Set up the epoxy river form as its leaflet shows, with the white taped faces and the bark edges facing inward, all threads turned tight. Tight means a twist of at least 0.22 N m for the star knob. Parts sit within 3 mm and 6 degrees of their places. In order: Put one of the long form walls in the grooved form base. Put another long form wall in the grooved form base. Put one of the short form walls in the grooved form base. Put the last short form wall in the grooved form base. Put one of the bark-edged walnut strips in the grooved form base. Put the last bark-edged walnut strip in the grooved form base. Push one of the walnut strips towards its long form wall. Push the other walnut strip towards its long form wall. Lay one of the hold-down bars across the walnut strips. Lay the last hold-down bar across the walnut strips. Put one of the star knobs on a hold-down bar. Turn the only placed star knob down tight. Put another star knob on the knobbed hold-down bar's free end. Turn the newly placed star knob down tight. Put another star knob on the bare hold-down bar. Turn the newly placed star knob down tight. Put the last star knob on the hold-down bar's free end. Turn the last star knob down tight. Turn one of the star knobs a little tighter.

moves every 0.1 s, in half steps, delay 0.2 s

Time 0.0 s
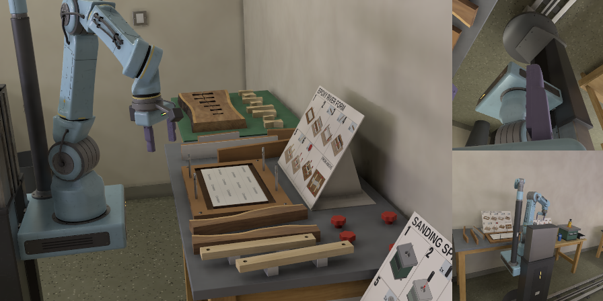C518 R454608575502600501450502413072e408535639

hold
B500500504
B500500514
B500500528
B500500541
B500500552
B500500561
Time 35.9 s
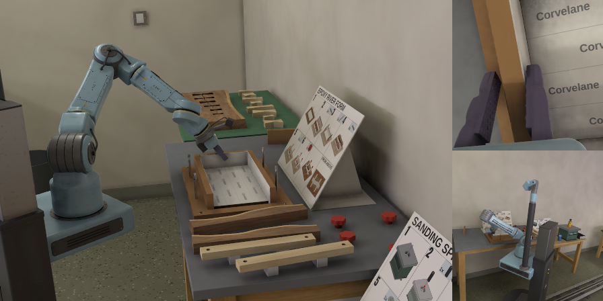C518 R492663722558581508516499401026e397580745

R503428505500500500540e476452470
R520438528499502496540e481478487
R541454554500506490540e489510508
R552478574500508486538e500538527
R556496580500508483500e508558539
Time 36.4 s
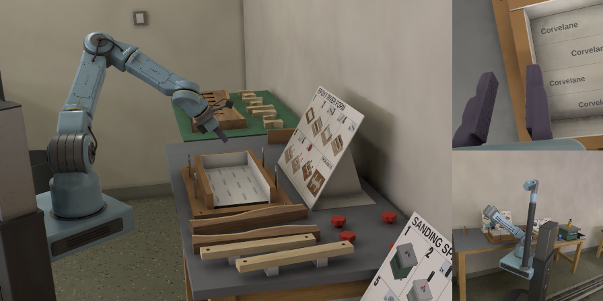C518 R495647726560580508514499401040e392573740

R559504583500506483500e513566540
R559504583500506483500e516572537
R559504583500506483500e521578537
R560506582502506482500
R559506581502506482500
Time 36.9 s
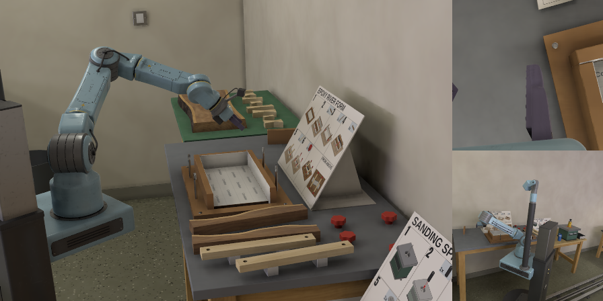C518 R511645748572569503507497400072e396592751

R560504582502506482500
R559504583502506482500
R559504583502506482500
R558504582500506483500
R553504572501504484500
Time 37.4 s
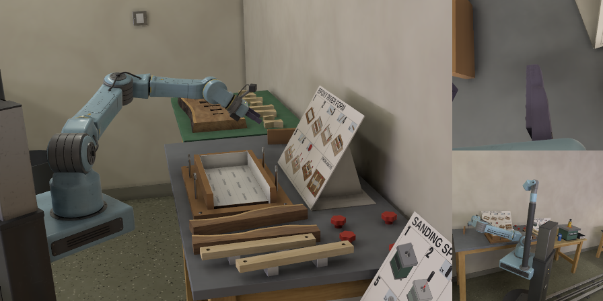C518 R527646771582557500501498400072e406616756

R540504553501502487500
R525504532501502492500
R510502515
hold
R500500500
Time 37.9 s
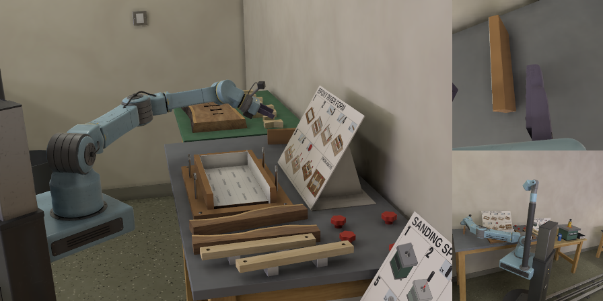C518 R537648786588547497497499400072e418628754

hold
R501502502500500500460
R499510508500498500460
R497526517500498500462
R495548531500498500500
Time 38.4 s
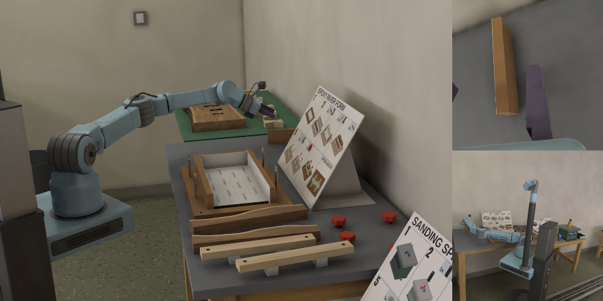C518 R537648787588547497497499400063e419629754

R496562539499496498500
R503562535
R508552521500498500500
R514546512
R517540507
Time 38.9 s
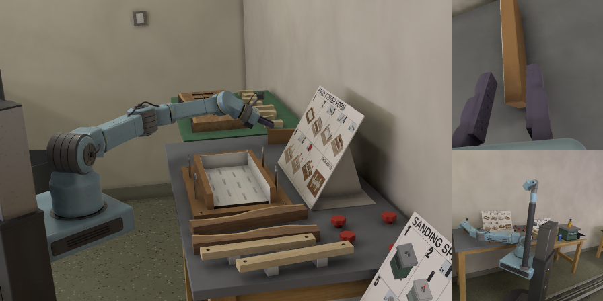C518 R537662795588547499500499400030e423639752

R520534503
R516526501
R508516501
hold
hold
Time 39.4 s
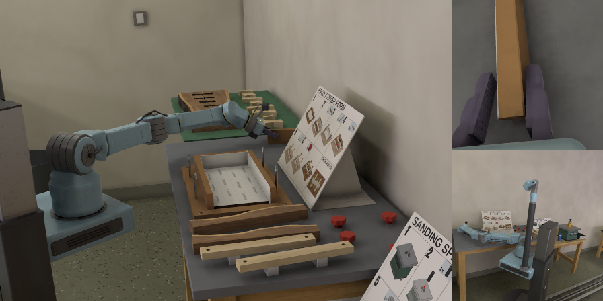C518 R541671796588547500500499400030e430644748

R500498500500500500470
hold
hold
hold
hold
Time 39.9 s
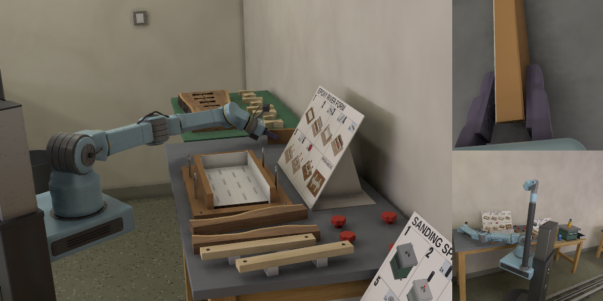C518 R541671796588547500500499400018e430644748

hold
hold
hold
R491492494
R481486487
R462484480
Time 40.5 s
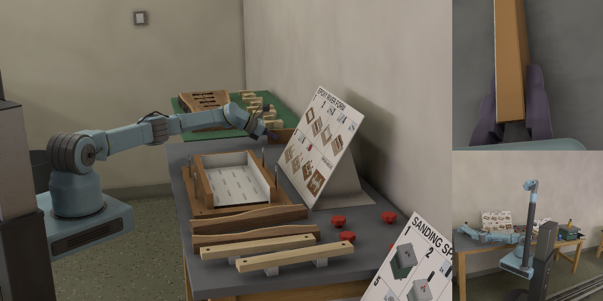C518 R541671796588547500500499400017e429643749

R447492469
R437496463
R435500460
R447506466
R461508476
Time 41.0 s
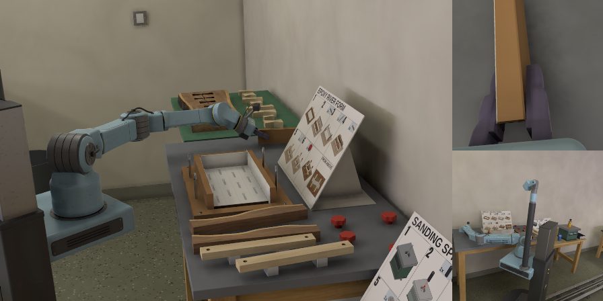C518 R528669789588547500501499400017e406640758

R478510486
R491510494
R497506500
hold
R500500500
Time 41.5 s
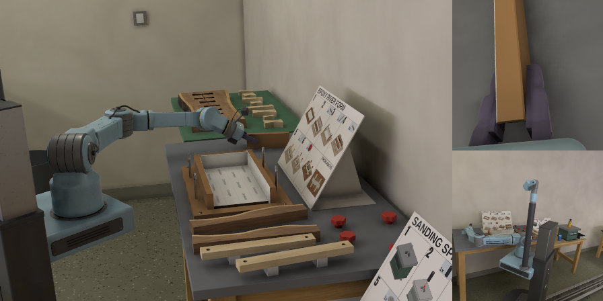C518 R521671784588547500500499400017e398640759

hold
R500500500500500500512
hold
hold
hold
hold
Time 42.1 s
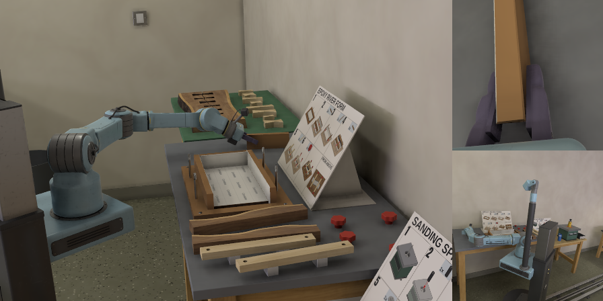C518 R521671784588547500500499400029e398640759

R500500497
R502500496501500502500
R510498498501500512500
R522496499500500524500
R527496500501500529500
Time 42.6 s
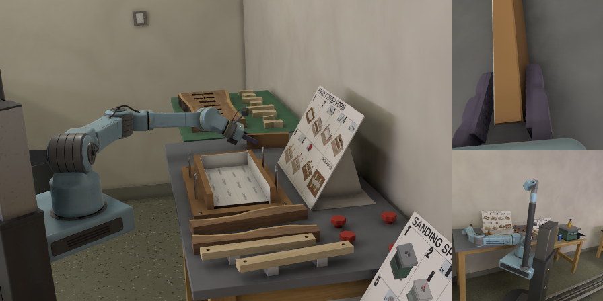C518 R522671783587550500500499400029e400637759

R526496499501500529500
R524496500501500529500
R526494499501500529500
R527494500501500529500
R524494500500500527500
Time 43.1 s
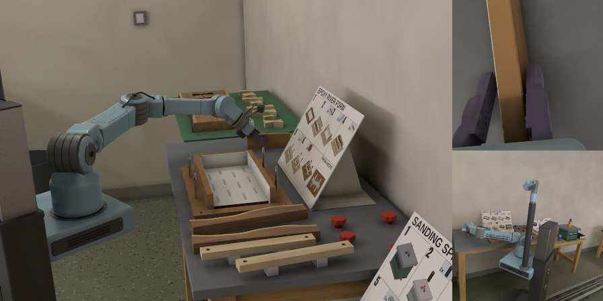C518 R529670783570571499500499400029e418625754

R514496500500500517500
hold
R498500501501498502500
R500500500501500502471
hold
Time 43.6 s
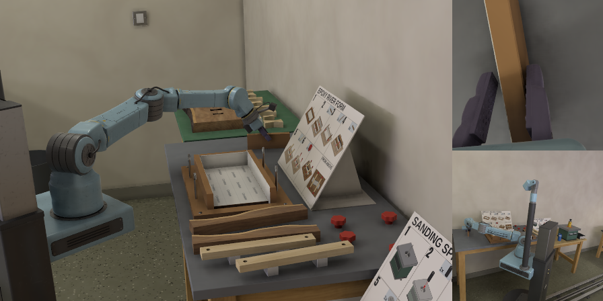C518 R532669784560580500501499400029e428621749

R500502500
hold
hold
hold
hold
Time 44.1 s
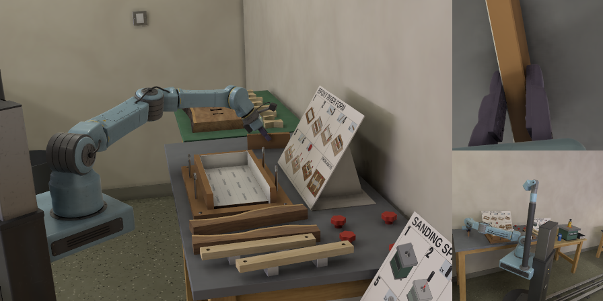C518 R532669784560580500500500400017e428621749

hold
R500486500
R500464500
R500432500
R499408498
R499398491
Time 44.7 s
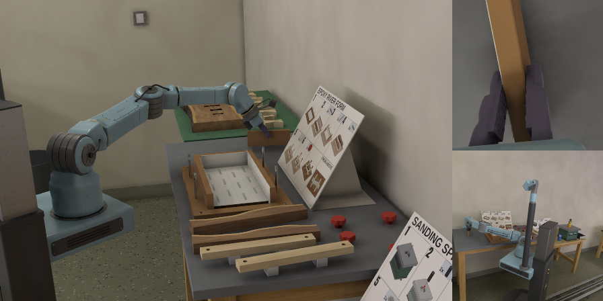C518 R532661783560580499500499400017e428617748

R497400478500498500500
R490426448
R482456419500498500500
R481478403500498500500
R481494396500498500500
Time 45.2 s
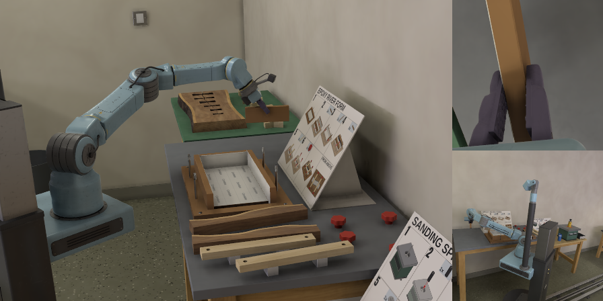C518 R530639773560580501502500400017e422600746

R481502396500496500500e465458495
R478500396
R479500397498498501500
R480500395498496501500
R481500393
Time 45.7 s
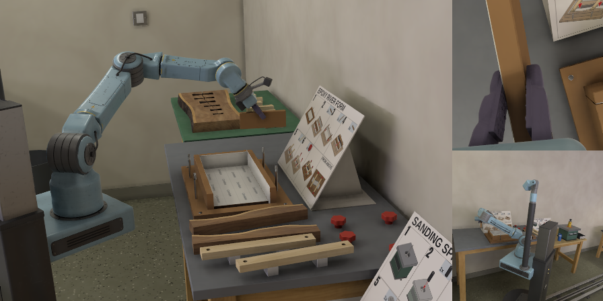C518 R525638744560580502505499400017e414587744

R481500396500498500500
R479500397501496502500
R479500397e512456462
R481500396500498500500e515462462
R482500398500496500500e517462458
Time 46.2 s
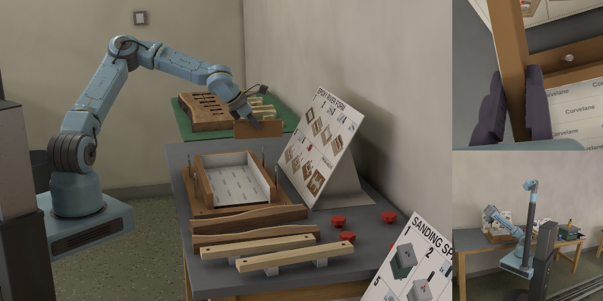C518 R520638715559580504508500400017e415573734

R482498398500496500500
R481500396500496500500
R480500395
R481498396500498500500e531476454
R480498399500496500500e534482454
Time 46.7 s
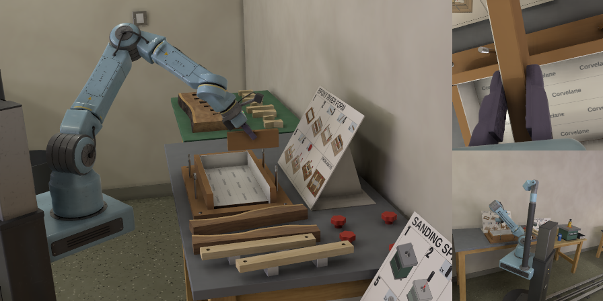C518 R515638686559580506511500401017e421563721

R481500396
R481498393500498500500
R480500395500496500500
R479500397
R481506401498498501500e545496442
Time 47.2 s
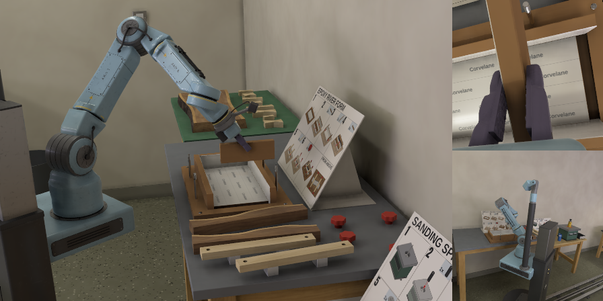C518 R509638657559580508514500401017e431557706

R486524422e549512455
R491544445500498500500e552522466
R495548472
R497538492
R498522501
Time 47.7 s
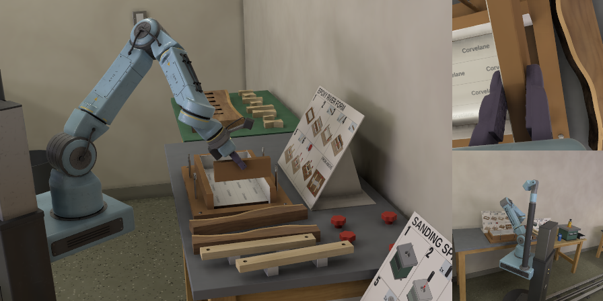C518 R506646639559580509516500401017e444560694

hold
hold
hold
R499500498501500494500
R499502498500500490500
R499506498500500493500
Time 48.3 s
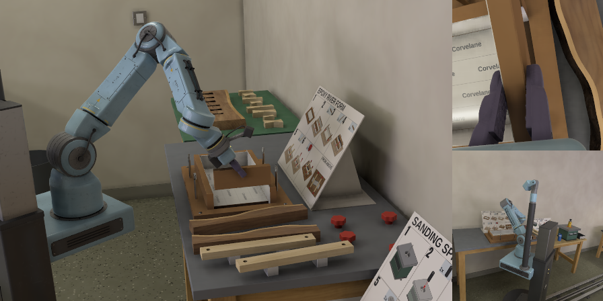C518 R506649639559580509516499401017e446562694

R499508498
R496508498
R494506499
R496506501500500503500
R500512500499500506500
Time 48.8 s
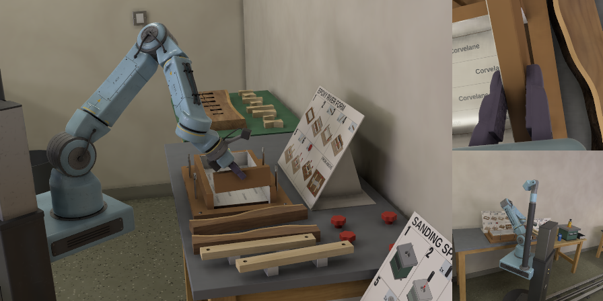C518 R505651638562578509516499401017e447563693

R504522502499500506500
R504534502499500506500
R504536502
R501536502
R501530502
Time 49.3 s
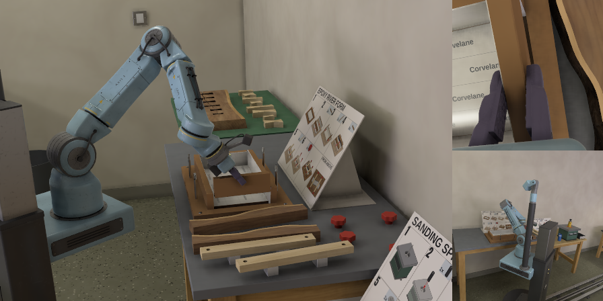C518 R505657639559580508516499401017e451567694

R503522500
R504514499
R507508495
R506506498
R506508501
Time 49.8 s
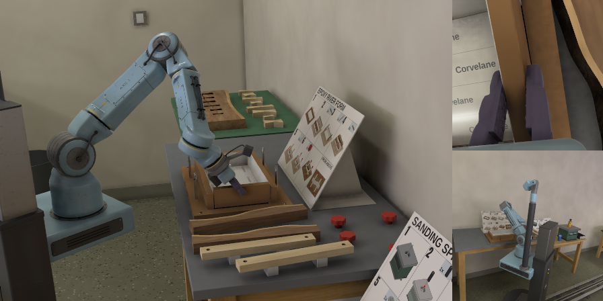C518 R505663638558581508516499401017e454570693

R505512504
R506512501
R506508501
hold
hold
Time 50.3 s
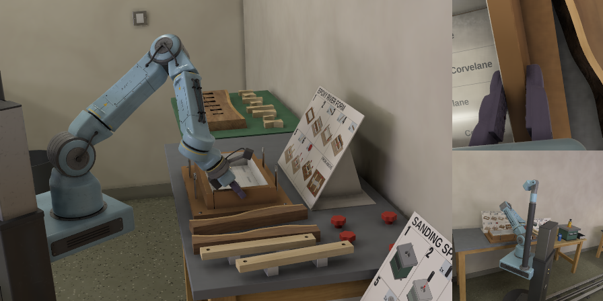C518 R505665638559581509516499401017e456572693

hold
R506502501500500500510
R506502501500500500509
hold
hold
R500496500
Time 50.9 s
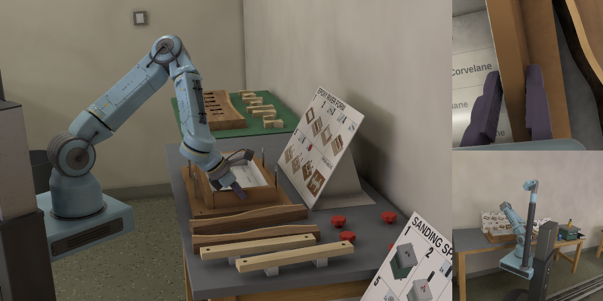C518 R506665638559581509516499401026e456572693

R500490497
R500478497e489490505
R500462497
R500444500
R499428498
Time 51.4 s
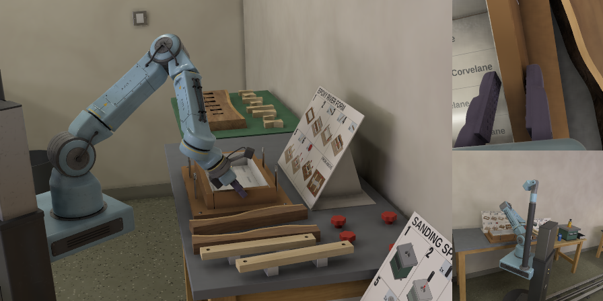C518 R506662638559581509516499401026e453569694

R501430480500498503540
R501446446500496503540
R502470416498492504540e523496439
R503490403499490506537e541512427
R504502402499490506500e546518419
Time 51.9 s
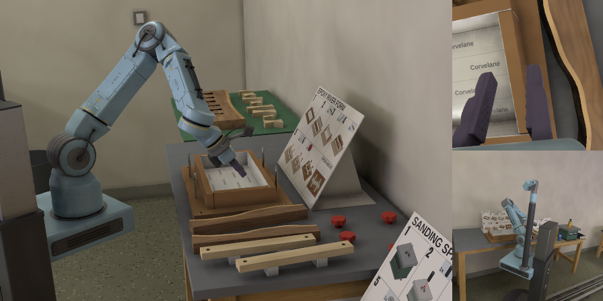C518 R506645630558581510518499402041e448561686

R501504401499490506500e540520418
R501502421501492504500
R500502444500494503500
R499502471
R500502490
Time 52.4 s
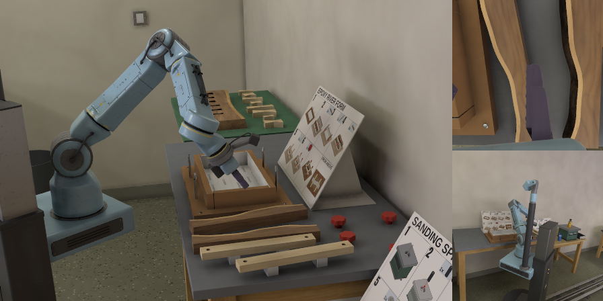C518 R507646606552584514527500404072e458565666

hold
hold
R506514508500500500486
R513532518
R521556534
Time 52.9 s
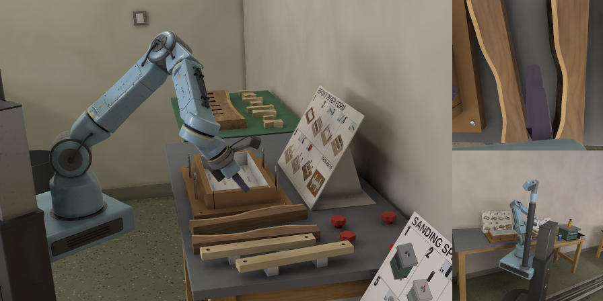C518 R507646603552584514528499404072e459566665

R527572542
R526570538
R521558522e528540515
R514550512
R514548510
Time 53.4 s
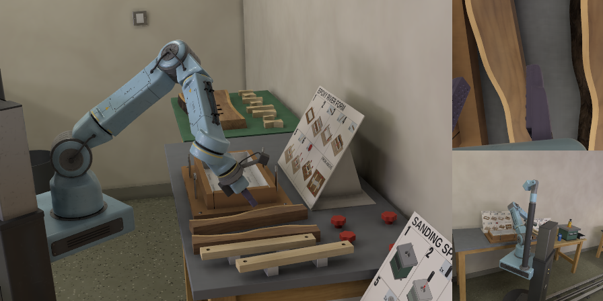C518 R513662612552584514528499404058e466576670

R512540504
R508534501
R504520502
hold
hold
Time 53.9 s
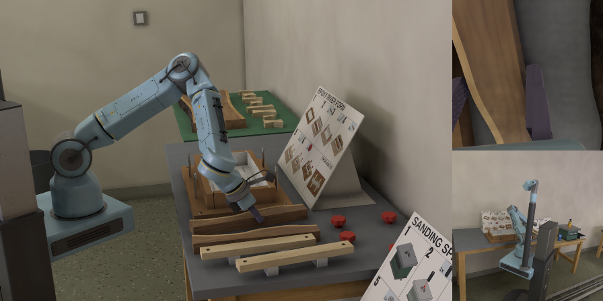C518 R516674614552584514528499404058e470583670

R500498500500500500460
R500500500500500500460
R500500500500500500460
R500500497500500500460
R500500497500500500490
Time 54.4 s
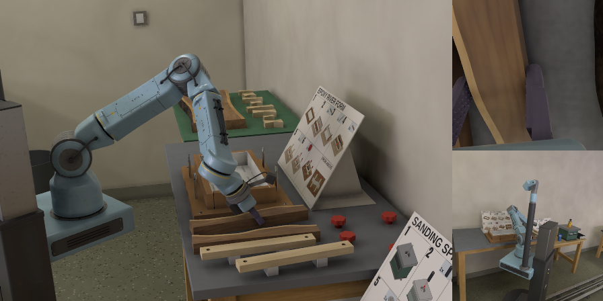C518 R516674614552584514528499404052e470583670

R500500500500500500490
R500500500500500500490
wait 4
R500484500
R500464500
R500434500
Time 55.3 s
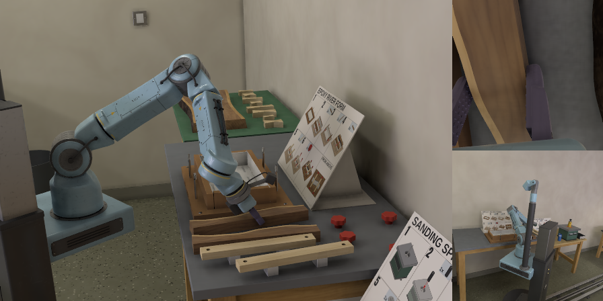C518 R516673614552584515528500404051e470582670

R500410503e464450515
R499398508500496500500
R499402520500490500500
R498424543500476500500
R498450567500464500500
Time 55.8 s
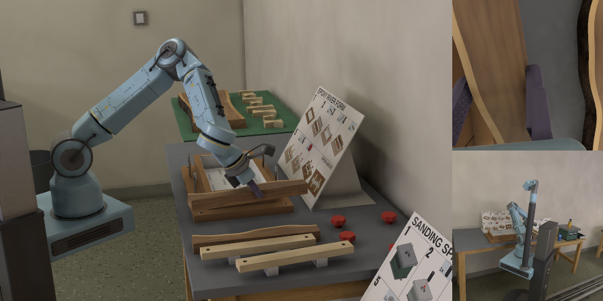C518 R516650616551584516531499405051e460568673

R499476579500460500500
R498490580500458500500
R495498579501456502500
R496500581503456500500e492498523
R496500581502456499500
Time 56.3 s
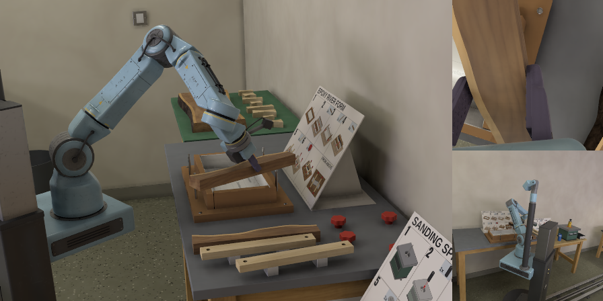C518 R515643636541585534564499423051e452562679

R495500579500458500500
R495498579500458500500
R496498578500458500500
R495498579501456502500
R494498578501458502500
